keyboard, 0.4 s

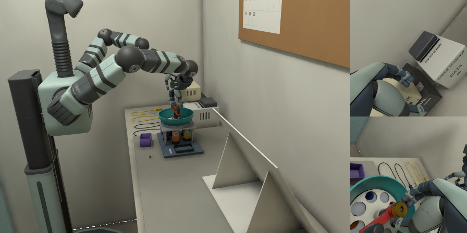R -15 428 1305, 0 100 1, -53 0 85, 27, tips 11 19 104, 20 59 105, 5 59 105, -8 36 47. L -28 424 1589, 1 100 0, -99 1 -17, 45, tips 12 -10 105, 20 -68 105, 6 -68 105, -9 -34 55. Base. Camera 620, -2 35 94, 100 5 0

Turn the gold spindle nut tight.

R> q22 ring 0 0 2
